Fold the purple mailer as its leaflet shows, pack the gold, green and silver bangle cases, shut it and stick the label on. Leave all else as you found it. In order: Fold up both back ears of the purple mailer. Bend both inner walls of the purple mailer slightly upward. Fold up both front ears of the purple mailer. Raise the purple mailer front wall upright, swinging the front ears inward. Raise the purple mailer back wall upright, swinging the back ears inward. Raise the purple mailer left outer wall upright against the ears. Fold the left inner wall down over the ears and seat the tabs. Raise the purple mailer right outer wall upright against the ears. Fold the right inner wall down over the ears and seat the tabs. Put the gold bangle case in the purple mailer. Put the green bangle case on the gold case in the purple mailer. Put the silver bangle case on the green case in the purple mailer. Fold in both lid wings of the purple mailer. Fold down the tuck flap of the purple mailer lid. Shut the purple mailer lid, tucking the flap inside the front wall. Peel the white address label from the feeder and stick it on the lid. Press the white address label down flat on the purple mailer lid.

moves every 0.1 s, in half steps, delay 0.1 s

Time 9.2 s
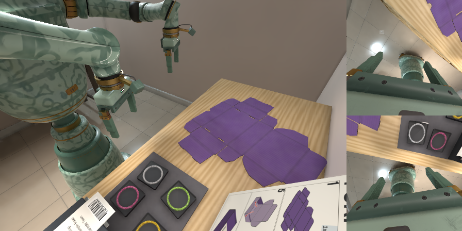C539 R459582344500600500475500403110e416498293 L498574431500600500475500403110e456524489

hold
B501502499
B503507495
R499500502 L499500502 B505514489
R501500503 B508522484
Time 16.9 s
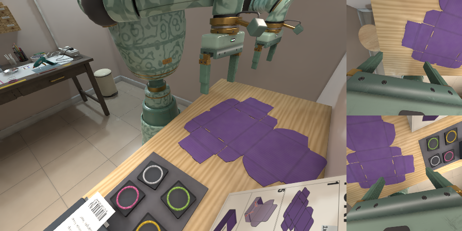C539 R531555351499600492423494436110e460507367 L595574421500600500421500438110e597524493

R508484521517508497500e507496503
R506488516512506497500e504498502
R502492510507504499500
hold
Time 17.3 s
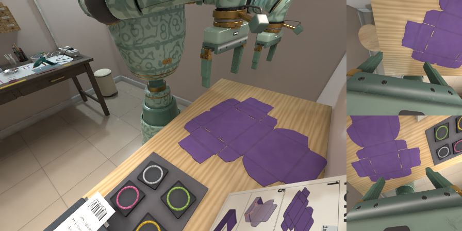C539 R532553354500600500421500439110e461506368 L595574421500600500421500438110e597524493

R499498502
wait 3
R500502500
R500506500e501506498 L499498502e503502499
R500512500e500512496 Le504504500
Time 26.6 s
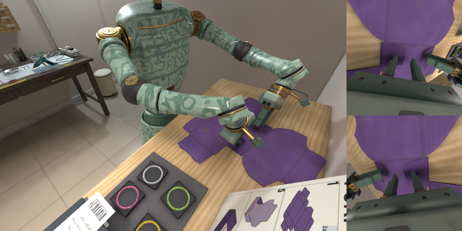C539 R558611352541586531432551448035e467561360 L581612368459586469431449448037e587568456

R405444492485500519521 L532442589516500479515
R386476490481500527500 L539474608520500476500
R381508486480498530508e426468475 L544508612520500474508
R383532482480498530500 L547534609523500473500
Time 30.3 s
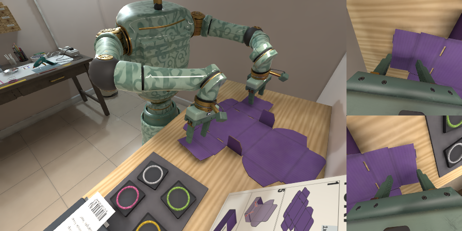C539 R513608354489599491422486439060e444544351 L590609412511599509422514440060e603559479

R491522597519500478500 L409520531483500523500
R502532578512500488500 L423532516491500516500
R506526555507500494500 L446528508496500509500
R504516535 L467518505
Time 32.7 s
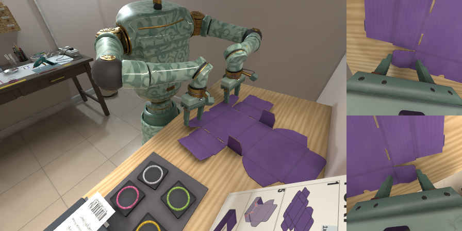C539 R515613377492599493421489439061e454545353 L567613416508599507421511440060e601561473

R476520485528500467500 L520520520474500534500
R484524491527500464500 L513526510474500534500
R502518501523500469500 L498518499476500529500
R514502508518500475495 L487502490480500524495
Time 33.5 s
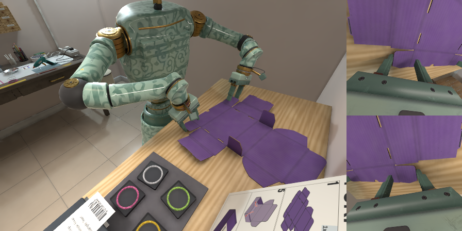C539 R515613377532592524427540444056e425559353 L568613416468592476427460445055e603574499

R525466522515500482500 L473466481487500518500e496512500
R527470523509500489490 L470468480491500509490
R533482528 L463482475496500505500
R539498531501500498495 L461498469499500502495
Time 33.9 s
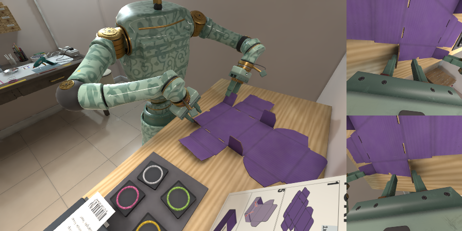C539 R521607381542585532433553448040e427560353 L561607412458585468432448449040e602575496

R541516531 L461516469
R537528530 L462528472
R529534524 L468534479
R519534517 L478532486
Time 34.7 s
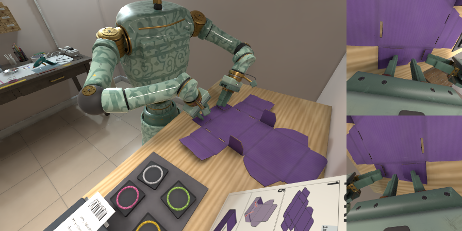C539 R530614389542585532433552448035e437564353 L551614404460586468431449448034e598580488

R473430464472480523500 L524472530503492444500
R471434452456462535509 L532480536505490436497
R483450451450446532500 L536486536505490436500e507458466
R498466455454436523510 L534490533504490443500
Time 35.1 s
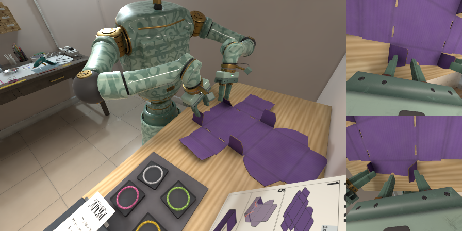C539 R525601381520597516439525425051e446547352 L557610411501595469420482443032e601570482

R509480460461428513500 L520494520503494464500
R516488464464422506509 L506496505502498486500
R521492468468420503500
R521494468470420504510
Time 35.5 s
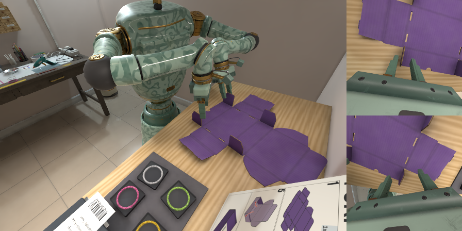C539 R527597372509599495488496401070e454544353 L561609414523593470420500440032e601566478

R521494468471420502500e512524503
R520492470471424500506e504530502
R515494476476438500500
R510496483482454501500
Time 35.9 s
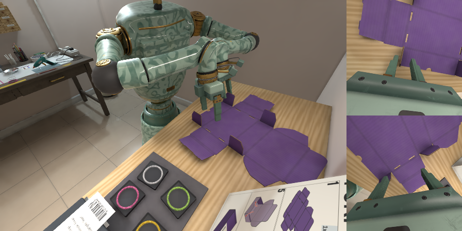C539 R532596365515597481544476413086e455549354 L561609414523593470420500440032e601566478

R505498489488474501500
R502498495494488499500
hold
hold
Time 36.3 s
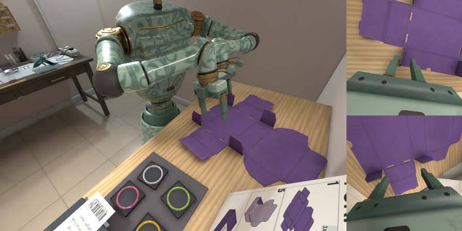C539 R533595363518595477559470425086e454551354 L561609414523593470420500440032e601566478

hold
hold
L504500502
R502500501 L507500503500500500478
hold
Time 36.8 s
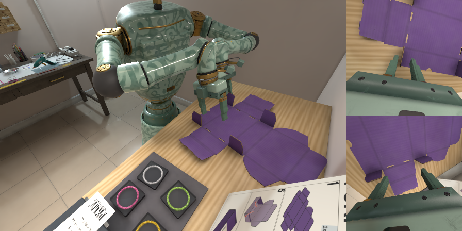C539 R533595363518595477558470424086e455551354 L562609414523593471420500440012e601566479

L502498501
R500498500
L500498500500500500490
hold
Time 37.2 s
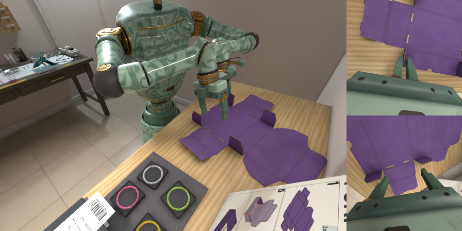C539 R534595363518595477558470424086e455551354 L562609414523593471420500440002e601566479

hold
R500500500 L501498498508500506500
R503500499 L505496494519500515500
L510494487534500526500
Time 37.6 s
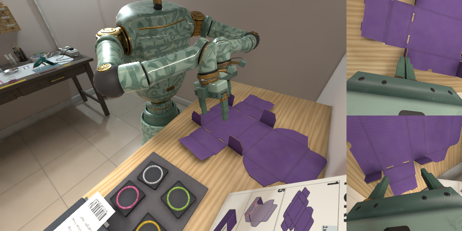C539 R534595363518595477558470424086e455551354 L563608413518596477420500440001e602564478

L515492481547500537500
R501498498 L518496475555500543500
L520498474557500543500e472476430
R503500499 L518504475553500539500e464484429
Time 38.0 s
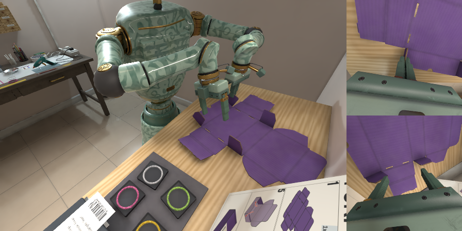C539 R534595363518595477558470424086e455550354 L566605408488598516420500440001e598557467

L516506479542500532500e461488432
L511508485526500520500
L505508494511500509500
L501506498504500502500
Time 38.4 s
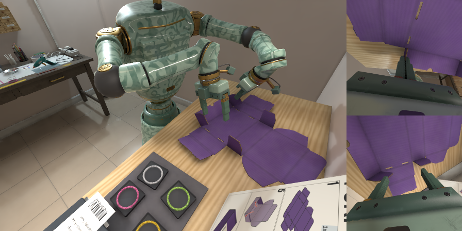C539 R534595363518595477558470424086e455551354 L569605405471588538420500440001e592555456

hold
hold
L506510492498498499506
L512514483
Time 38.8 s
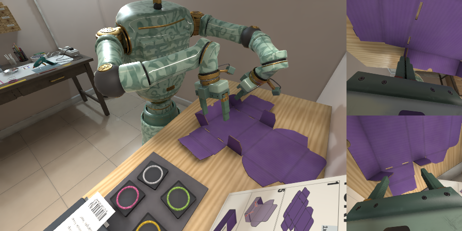C539 R534595363518595477558470424086e455551354 L569605404471588538420500440002e591554455

L519522478501500498500
L520530474499500497506
L520538474
R500502500 L519540478
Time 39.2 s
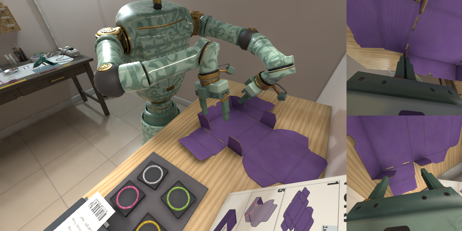C539 R534595363518595477558470424086e455551354 L573609399471588538420500440002e586556449

R497512501 L514538484
R497526503500502500500 L509534489
R497530503 L504524495
R497526503500502500500 L502516501
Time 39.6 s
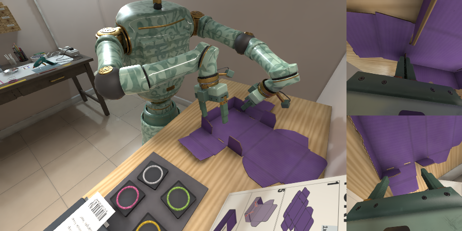C539 R534600363518595476558470424086e455553354 L575614395471588538421500439003e581559446

R499516502
R499516502 L498508504498500499532
hold
L500504500
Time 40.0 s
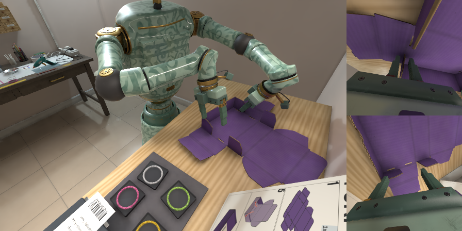C539 R534601363518596477558471423086e455554354 L575615396471588537421500439035e582560446

hold
L503498497497502497500
L515482481481502485500
L531464459462502472497
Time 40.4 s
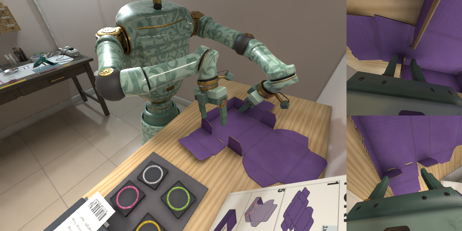C539 R534601363517596478558472423086e455554354 L577613393479593529420500440035e584559448

L554462430456502467500
L569472406460500471500
L560490415475500482500
L546506437
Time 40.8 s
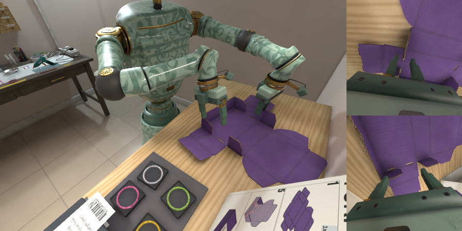C539 R533601363517596478558472423086e455554354 L589608377495600507420500441032e581556445

L530510457
L516506474
L509504491
L504502495501500498500
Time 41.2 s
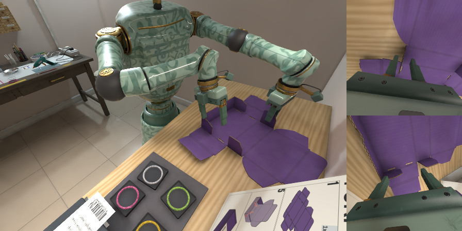C539 R533601363517596478558472423086e455554354 L593609371495600505419499441032e569552436

Le488498492
Le503504503
hold
L500500500
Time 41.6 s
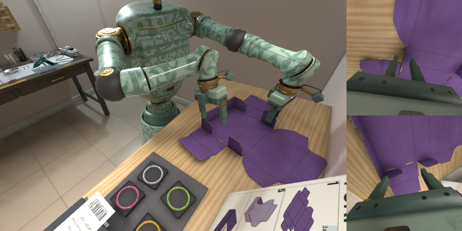C539 R534601363517596478558472423086e455554354 L593610371496600506419500441032e568551435

hold
L504500495496500498500
L506500492492500494478
L503500493494500495500
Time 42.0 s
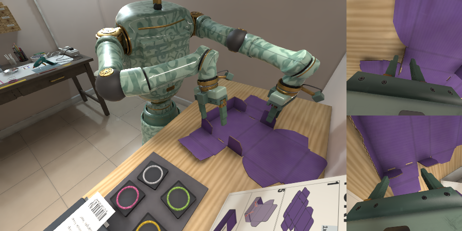C539 R533601363517596478558472423086e455554354 L594610370498600503419500441014e571553437

hold
hold
L500500500498500499490
hold
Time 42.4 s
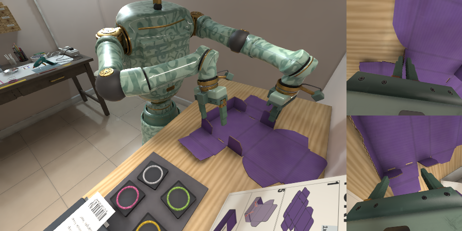C539 R534601363517596478558472423086e455554354 L594609370499600502420500441002e573554438

hold
L498500499495500498500
L497498503486502492500
L495494506477502483500
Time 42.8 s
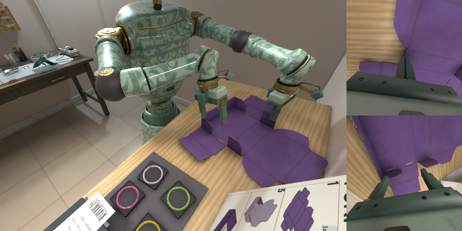C539 R533601363517596478558472423086e455554354 L594609370503600497420501441001e579556443

L493492510470500478500
L491490516465500475500
L489490519459500470500
L486490522454502466500
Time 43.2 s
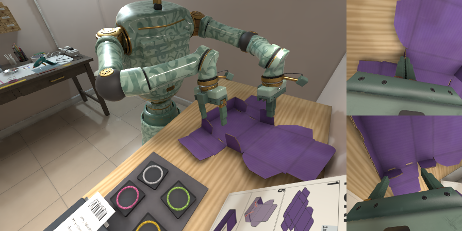C539 R534601363517596478558472423086e455554354 L591606374525591467420501440001e593561459

L485494524454502466500
L484496521459502470500
L487498518467502476500
L490500513476502485500
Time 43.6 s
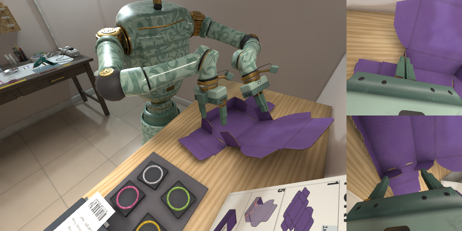C539 R534601363517596478558472423086e455554354 L588605378541573445420501440001e598568472

L493502506486502492500
R501514498 L497502503494500495500
hold
hold
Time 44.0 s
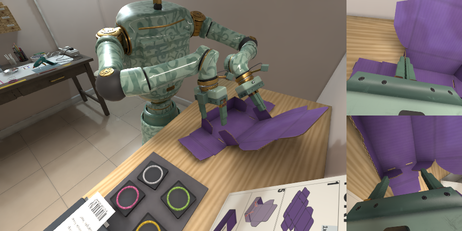C539 R534601363517596478558472423086e455554354 L587605379544567440420500440001e598570474

L497502501500502500506
L493508506
L487514514
L481522522
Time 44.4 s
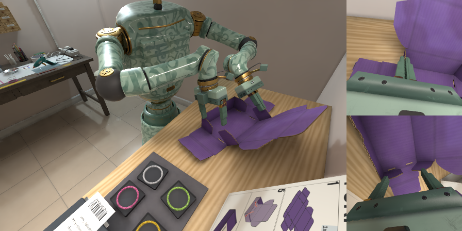C539 R534601363517596478558472423086e455554354 L587605380545565439420500441002e598571476

L477532527505502504506
L478540525e500510511
L479544521e498510510
L484544515
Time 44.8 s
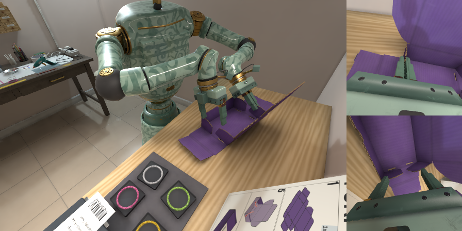C539 R533601364517596478558472423086e455554354 L583609386546565439420500440002e598573479

L490540508
L495532502
hold
hold
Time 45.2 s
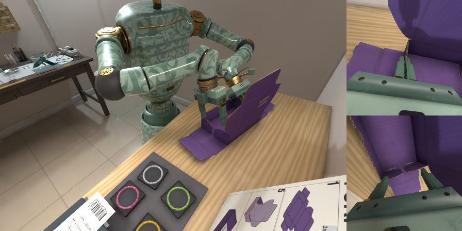C539 R533601364517596477558472423086e455554354 L581612388545566439419501441002e598575479

R501520492510500507509 L502518496503500503490
R500526489521500516500
R500530491524500520500
R501528494520500518500
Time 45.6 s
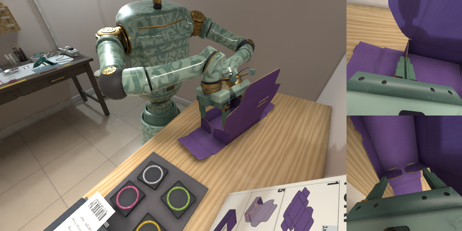C539 R534603363507599492559489420094e458553355 L581612387545566439419500441002e598575479

R501528494512500512500
R501526494506498505500
hold
R501522494496500498497
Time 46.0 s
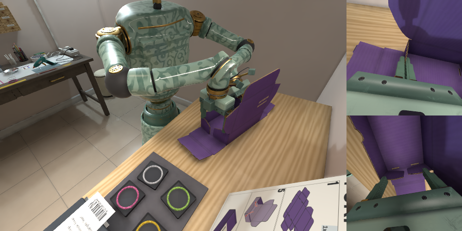C539 R533604363501600501560500420095e461554356 L581612387545566439419500441002e598575479

R500524496497500501500
R500524496497500501495 L502518496503500503533
hold
L501506498
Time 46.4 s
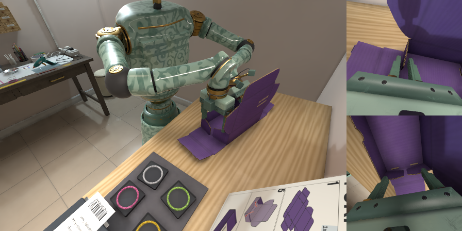C539 R534604362501600499560498420089e461554356 L581614387544567440419500441035e598575479

L497482507
R496524498 L495458515503500503503
L509450528519500517500
L524456539537502534504
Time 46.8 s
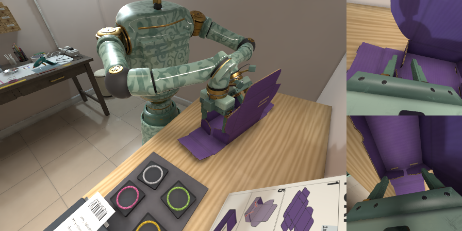C539 R534604362501600499560499420089e461554356 L581607391540572444419499441038e600571481

R498524499501500503500 L539468546550504545500
L549480548554504551488
L561498554548504554500
L573516561536506556471
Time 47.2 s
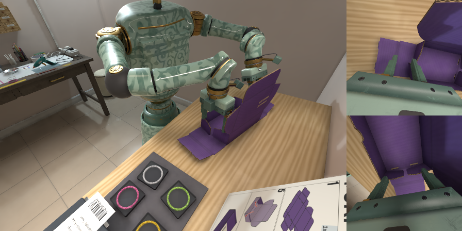C539 R534604362501600499560499420089e461553356 L593603404503597478419489442015e605559485

L583536564520506548500
L581552558505504537494
L556554541498502528500
L529546519496500518500
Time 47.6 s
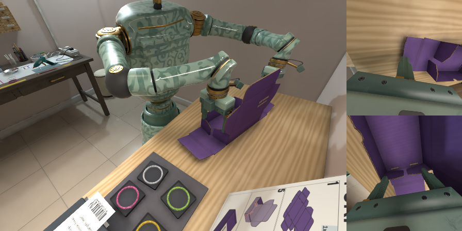C539 R534604362501600499560499420089e461553356 L607611414478596482422472444000e606563494

L511530505
L505516502499500502500
L503506499499500502500
hold
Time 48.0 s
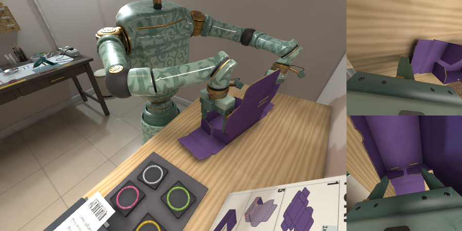C539 R534604362501600499560499420089e461553356 L608615415474595481424467444000e605565496

hold
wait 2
L502502496
hold
L502502496
